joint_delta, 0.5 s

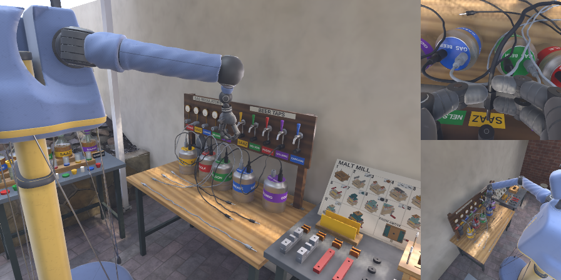R joints 81 41 -94 92 -74 -15 43, 852 -261 360, 18 0 -98, -11 99 -2, 5, tips 0 -16 159, 15 10 160, -15 14 160. Torso joints 938. Base. Camera -209 -1355 845, 61 73 -31, 77 -63 2

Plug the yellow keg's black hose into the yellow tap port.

R503499492496511498498495t500523484i500481488m500479488 B500500500
